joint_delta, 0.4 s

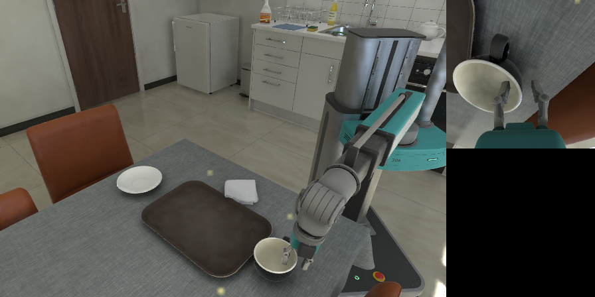R joints 45 81 81 -7 -86 -29, 500 -477 45, -4 -14 -99, 26 95 -14, 36. Torso joints 489. Camera 951 -692 655, -85 7 -53, 7 100 1

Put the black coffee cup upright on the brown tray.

R500500500500500500464
